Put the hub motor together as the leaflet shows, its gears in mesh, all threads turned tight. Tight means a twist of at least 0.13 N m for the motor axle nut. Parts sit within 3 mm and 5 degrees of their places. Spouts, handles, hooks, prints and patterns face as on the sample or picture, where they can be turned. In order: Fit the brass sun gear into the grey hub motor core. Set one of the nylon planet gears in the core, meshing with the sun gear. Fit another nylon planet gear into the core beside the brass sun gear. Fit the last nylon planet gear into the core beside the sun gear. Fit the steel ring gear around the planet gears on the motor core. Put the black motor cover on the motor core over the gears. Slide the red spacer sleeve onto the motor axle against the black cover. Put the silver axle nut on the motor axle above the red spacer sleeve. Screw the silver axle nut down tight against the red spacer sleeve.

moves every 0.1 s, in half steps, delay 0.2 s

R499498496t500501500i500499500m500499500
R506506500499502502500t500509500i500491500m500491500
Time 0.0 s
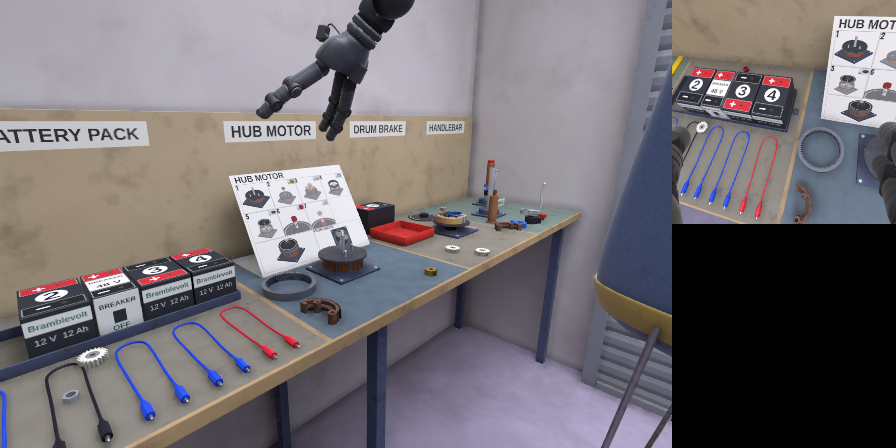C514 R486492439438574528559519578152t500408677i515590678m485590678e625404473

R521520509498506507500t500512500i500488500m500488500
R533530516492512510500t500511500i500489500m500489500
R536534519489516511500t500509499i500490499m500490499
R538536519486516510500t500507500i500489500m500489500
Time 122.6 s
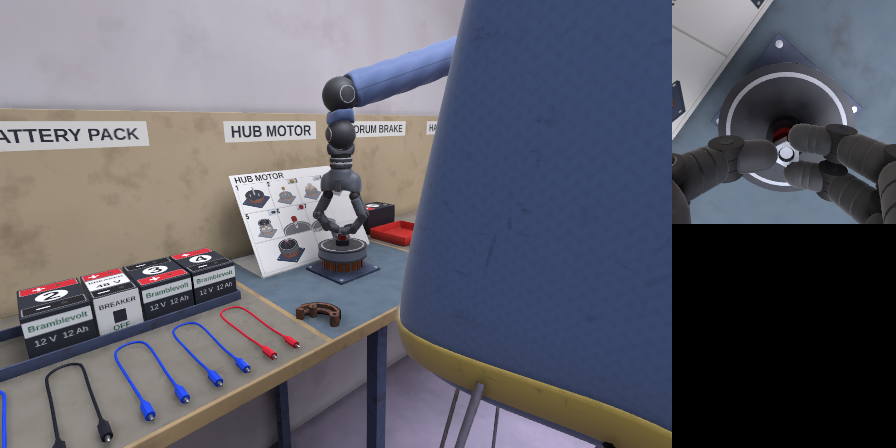C514 R505566494500600500596500470006t500483658i515512660m485511660e598441529

R501498498501596502500
R501498498498596501500
R501498498498596501500e506510500
R501498498500596500500
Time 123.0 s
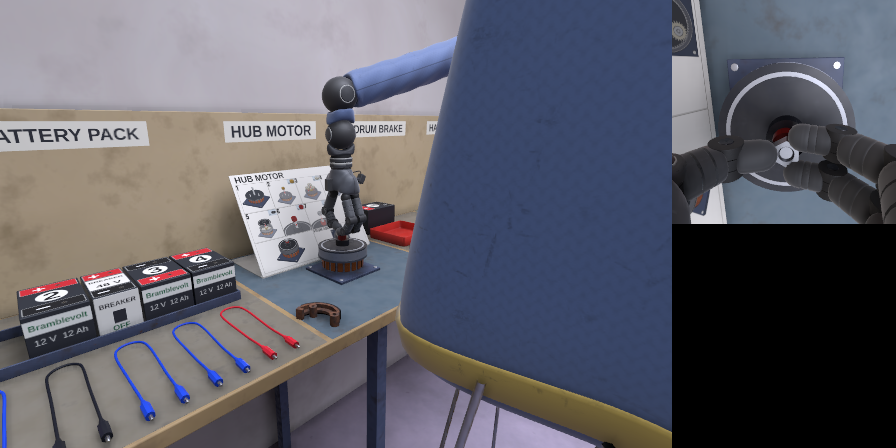C514 R505566494500600501553501415006t500483658i515512660m485511660e599443529

R501498498501594502500e508508500
R501498496501594502500
R501498496500594500500
R501498496500596500500e504506501
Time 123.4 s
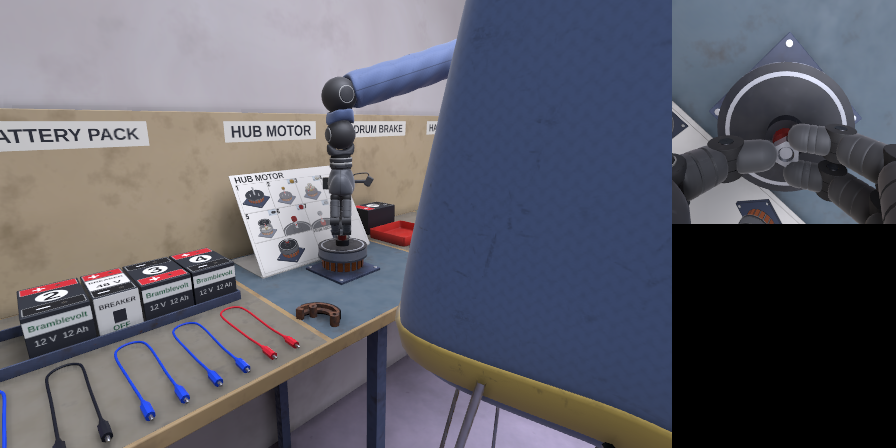C514 R506566494501600500484500401006t500483658i515512660m485511660e599444529

R501498496501596502500
R501498496501596502500
R503498495500596500500e506508500
R501498496500594500500
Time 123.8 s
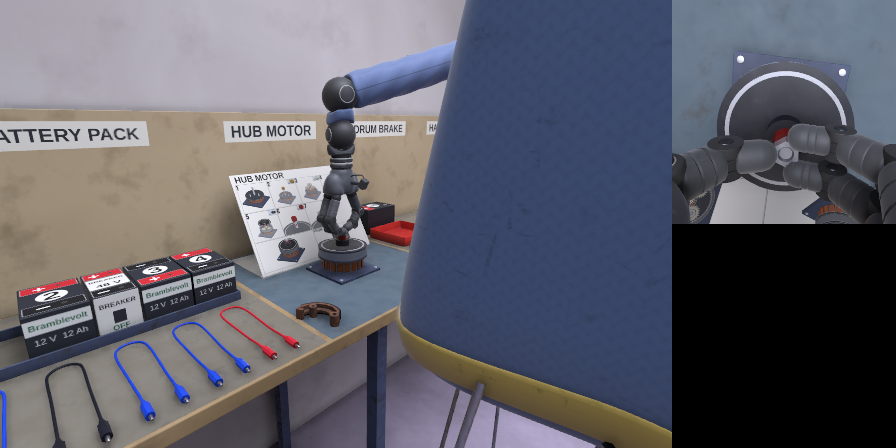C514 R506566494501600500424500435006t500483658i515512660m485510660e600445529

R500498494500596500500
R500498494501594502500e511508501
R500498494500594500500
R500498494500594500500
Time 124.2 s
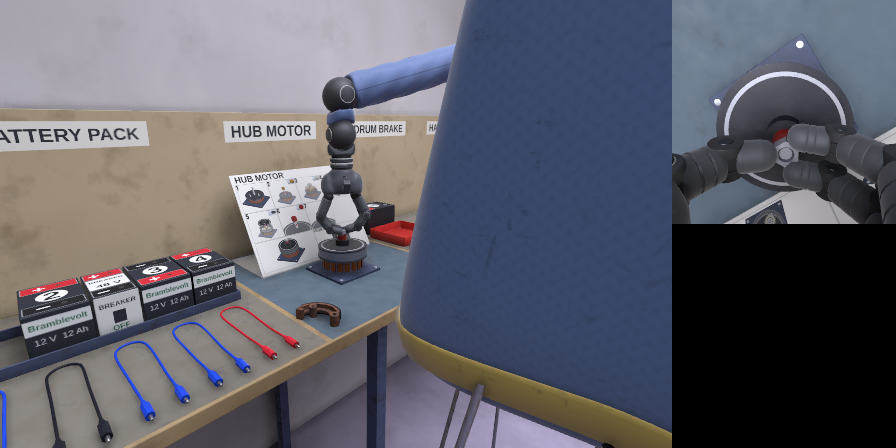C514 R506566494501600499400501501006t500483658i515512660m485511660e600447529

R500498494500590500500t500505498i500495497m500496498e506508500
R501498496500560500500t500502499i500498499m500498499
R501498496500528500500t500499500i500501500m500501500
Rt500497500i500502500m500502500
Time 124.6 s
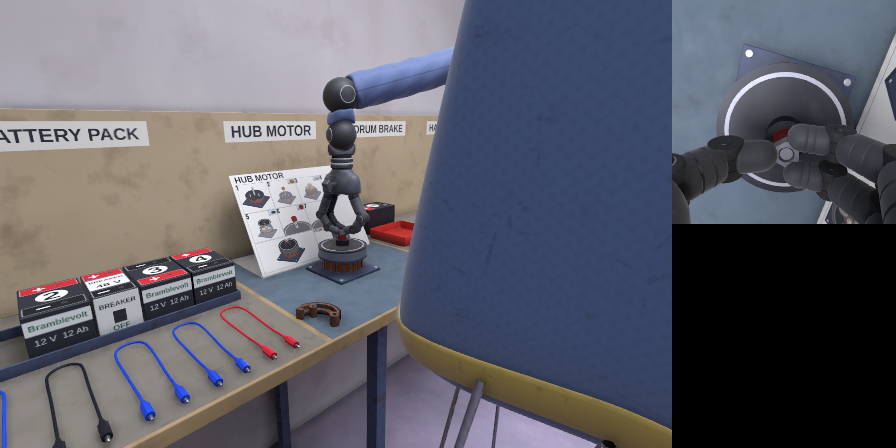C514 R506566494500600499424501565006t500483658i515512660m485511660e601448529

Rt500496500i500503500m500503500
Rt500495500i500504500m500504500
R499498496i500508500m500509499
Rt500499500i500508500m500509499
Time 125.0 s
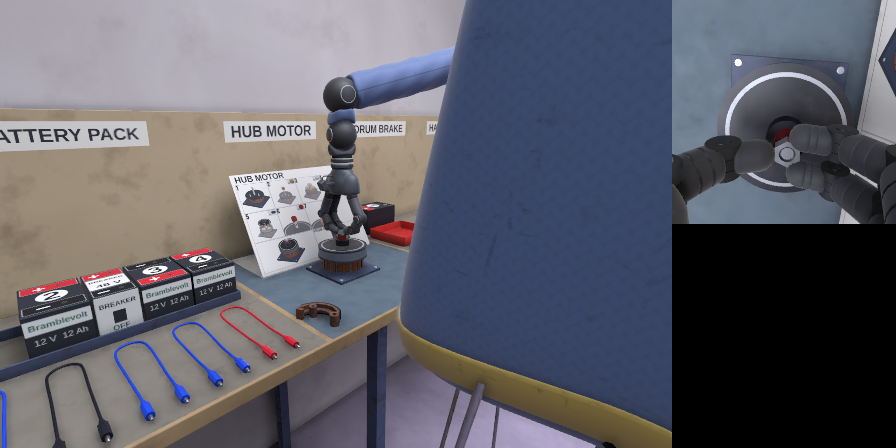C514 R506566493500600499433501574010t500481658i515514660m485513660e601448529

Ri500505500
R499496498500494500500i500501500m500502500
R501496498500462500500m500499500
R502498499502426499500e504498501
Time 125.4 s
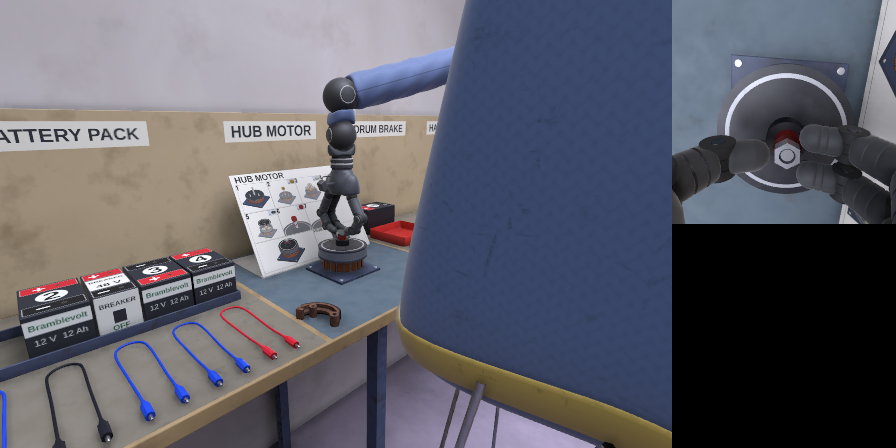C514 R506566493500600499432501574022t500478658i515522660m485522660e601448529

R502498499502408499500
R500496500500404500500e504494499
R500498500500404500500t500500501
R500496500502402499500
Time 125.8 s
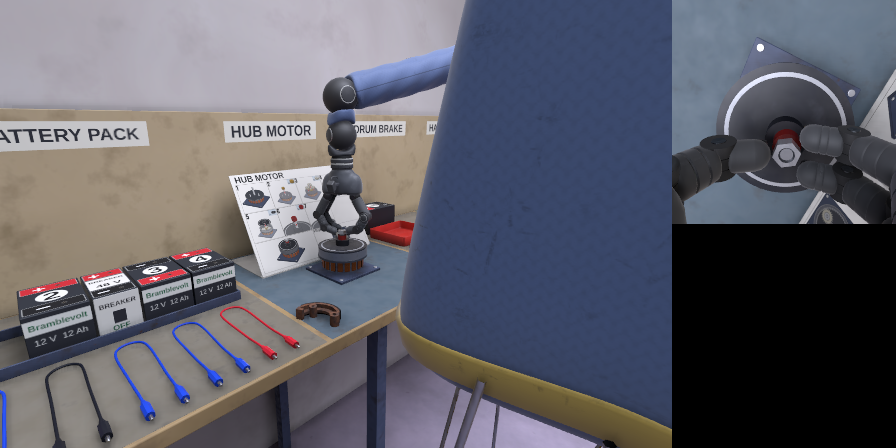C514 R506566494500600500407501536021t500478658i515521660m485521660e600447529

R502496499502402499500e502496499
R499498498500402500500
R499498498500402500500e499492498
R499498498502404499500
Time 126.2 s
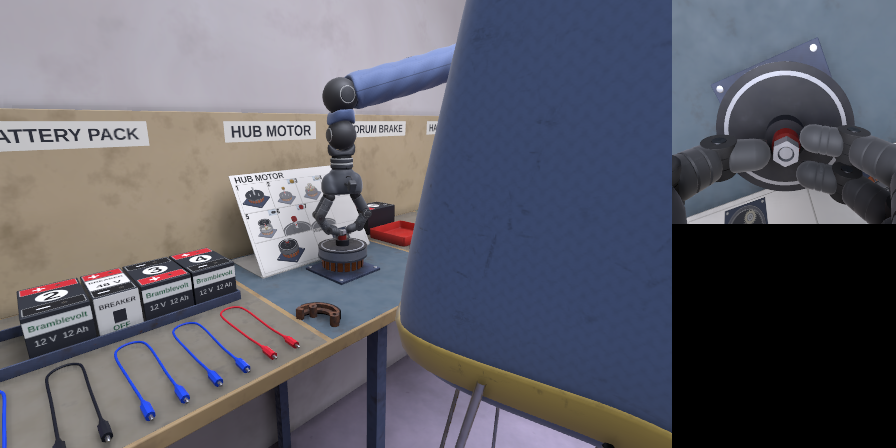C514 R506566494500600500406500465021t500478659i515521660m485521660e600446529

R499496498502402499500
R499498498500402500500e499500498
R499496498500402500500
R499496498502402499500
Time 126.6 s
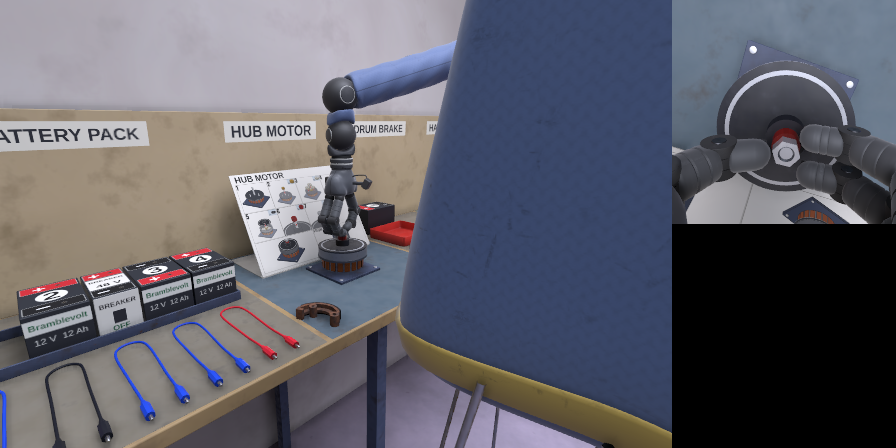C514 R506566494500600500454500411021t500478659i515521660m485521660e600445529

R499496496502402499500e500496500
R499498496500402500500
R499496496500402500500e499496498
R499498496502404499500
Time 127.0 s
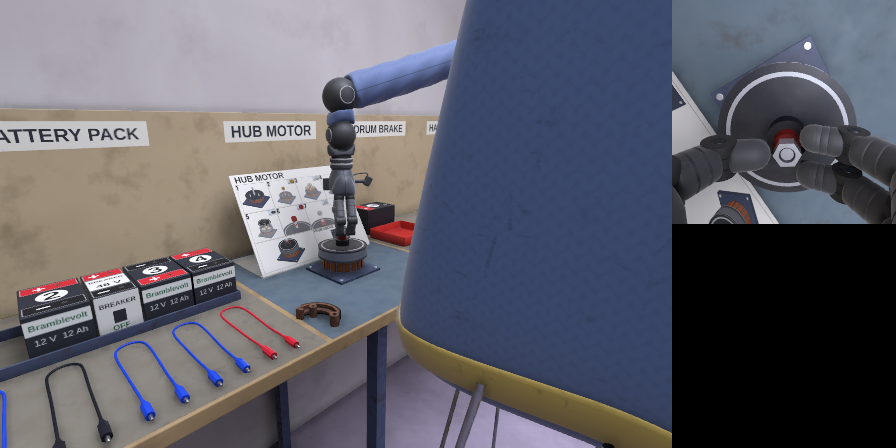C514 R505566494500600500525500403021t500478659i515521660m485521660e599444529

R499496496502402499500e502492499
R501498496500402500500
R499496496500402500500
R499496496502404499500e504496501
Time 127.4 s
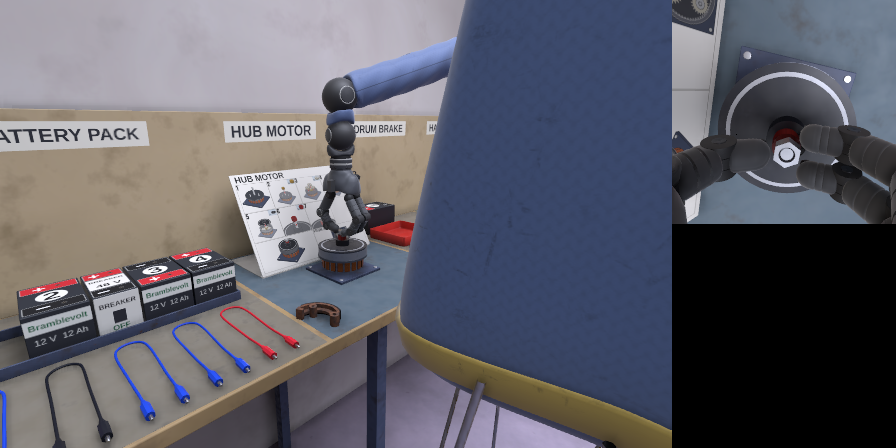C514 R505566494500600500583500445021t500478659i515521660m485521660e598442529

R499496496502402499500
R501496496500402500500e501494498
R503498495500404500500
R501498496500402500500
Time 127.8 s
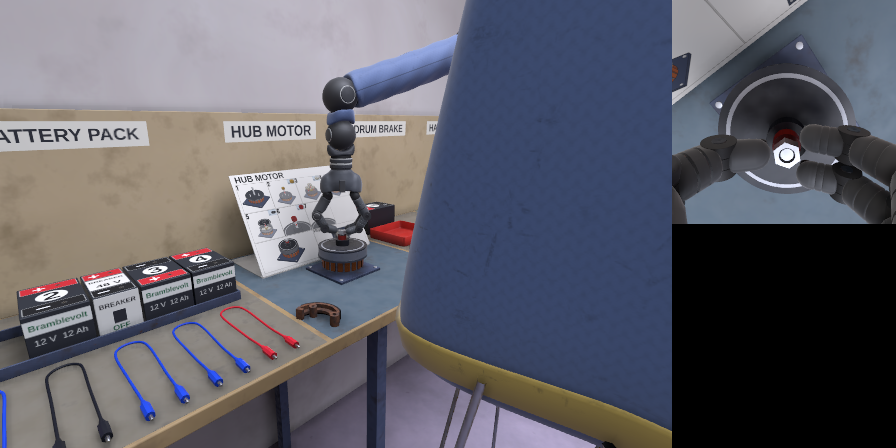C514 R505566494500600500599500515021t500478659i515521660m485521660e598441529

R501498496502402499500e504498501
R501496498502402499500
R501496496500416500500t500505500i500495501m500496501e504494499
R501498496500448500500
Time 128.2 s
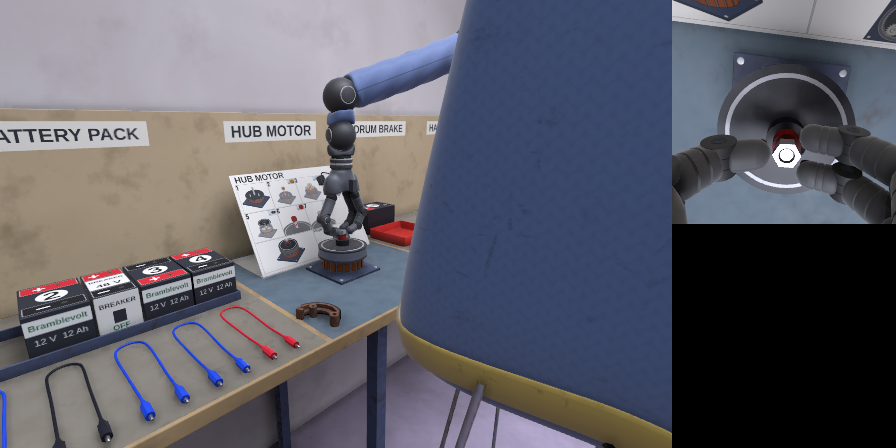C514 R505566494499600500564500577021t500478659i515521660m485521660e598440529

R501496498500476500500i500495500m500495500
Rt500504500i500494500m500495500
Rt500498500i500494500m500495500
Rm500495500
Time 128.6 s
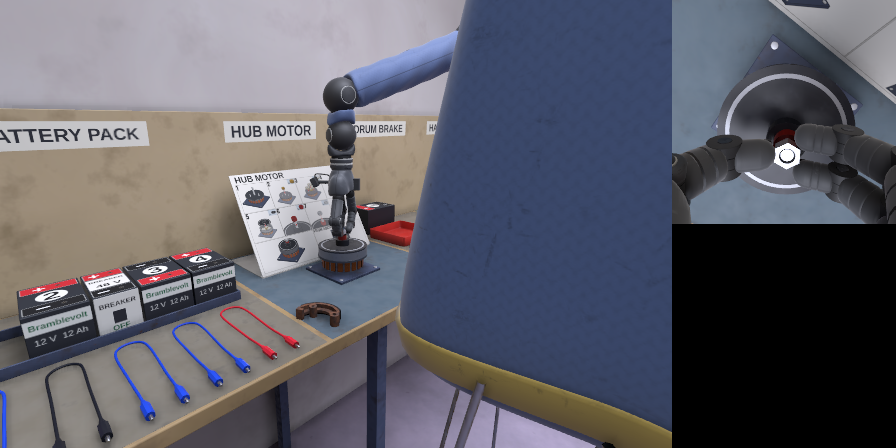C514 R505566493500600499526501597013t500482659i515517661m485517660e598438528

Rt500498499i500499499m500494499
Rm500494499
Rm500494499
Rt500502499i500498499m500499499
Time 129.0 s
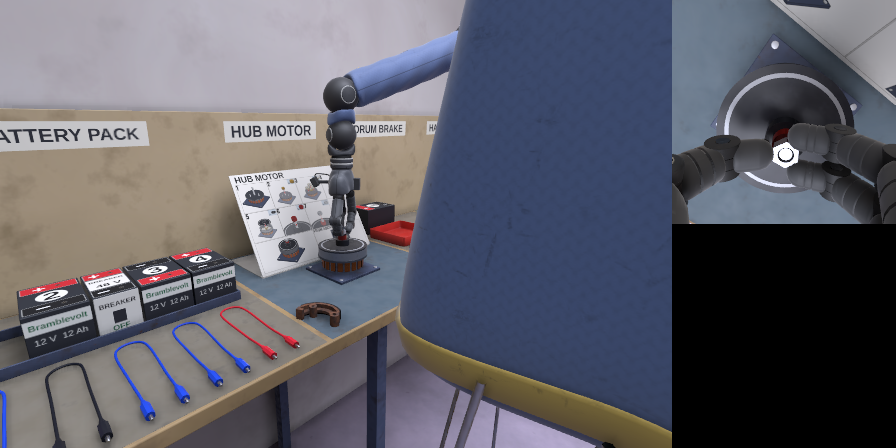C514 R505566494500600499525501597010t500480659i515512661m485513661e598438528

R499498496500514500500t500505498i500496499m500498498
R499498496500550500500t500508497i500494498m500496497
R499496496500580500500t500508496i500494497m500494496e500508500
R499498498500594500500i500494497m500493496
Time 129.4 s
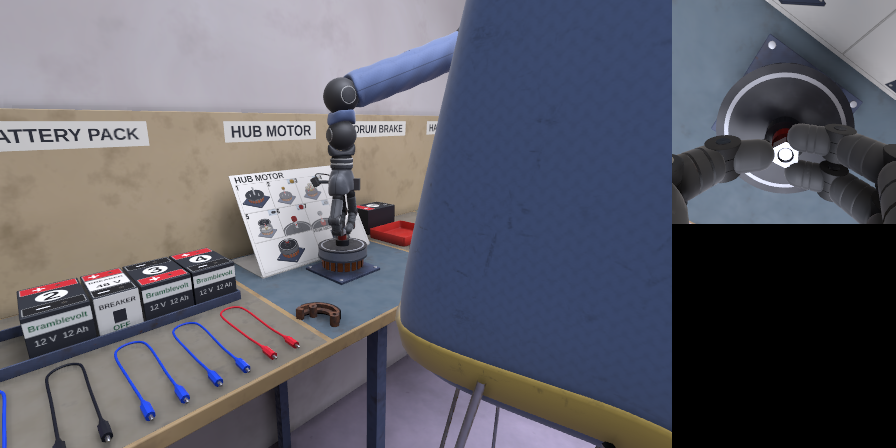C514 R505566494500600499534501594008t500482658i515512660m485512660e598439528

R498498499500594500500t500507497
R499496498500596500500i500494497m500493497e504508501
R499496498500596500500
R499498498502598499500
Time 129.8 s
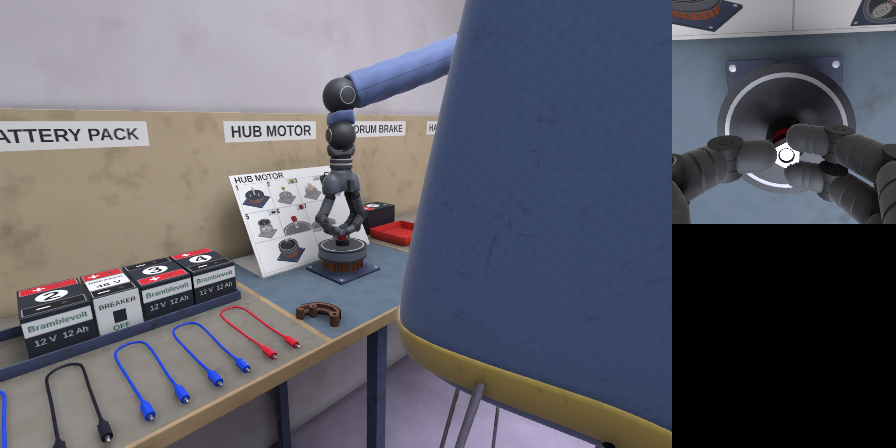C514 R505566494500600499586501552005t500483658i515511660m485511660e598441529

R500498500502600499500e505510503
R499498498501598502500
R499498498501598502500e506504500
R502498499500598500500
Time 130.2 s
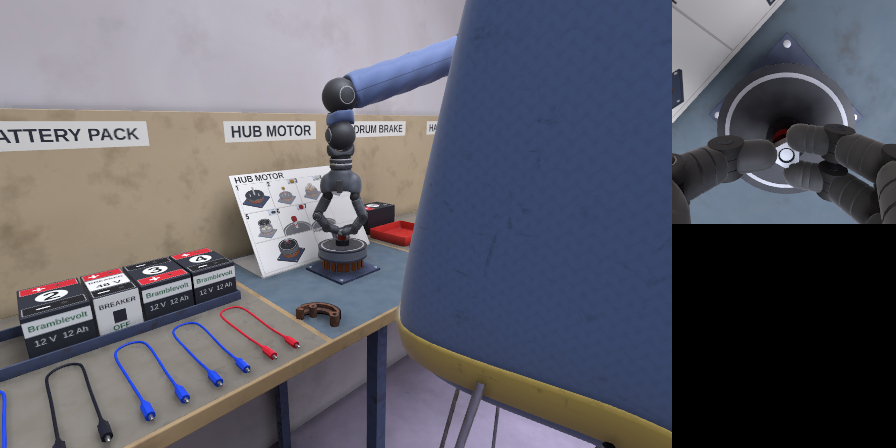C514 R505566494500600500598500480005t500483658i515511660m485511660e598442529

R501498498500598500500
R501498498498598501500e506510500
R501498498498598501500
R501498498500598500500
